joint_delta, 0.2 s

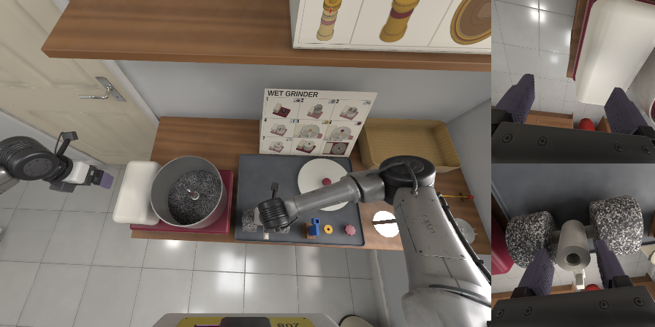R joints 62 28 -113 123 -132 77 -71, 275 -76 964, 0 0 -100, -4 -100 0, 58. L joints 73 87 -90 119 81 -76 31, 370 459 1132, 0 0 -100, -5 -100 0, 94. Torso joints 548. Base. Head 0 69. Camera 216 0 1671, 36 0 -93, 0 -100 0

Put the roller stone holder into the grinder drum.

R497499498495496496499500 B500500500
